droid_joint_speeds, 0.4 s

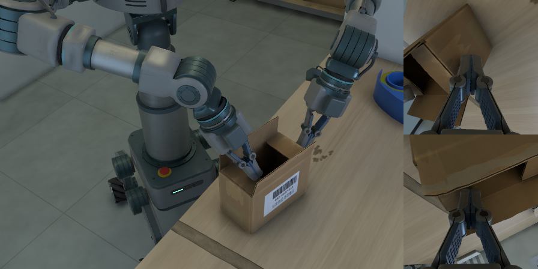R joints 111 22 -113 80 -73 47 -132, 636 -18 139, 27 38 -89, -14 93 35, 0. L joints 90 39 -85 84 101 -71 22, 592 129 107, 5 -42 -90, 36 85 -38, 0. Torso joints 263. Camera 1141 -311 753, -70 27 -67, 41 91 -6

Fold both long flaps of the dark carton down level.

[0.18, 0.10, 0.04, 0.25, -0.01, 0.09, 0.17, 1.00, -0.01, -0.08, 0.17, -0.45, 0.18, -0.09, -0.44, 1.00, 0.000]
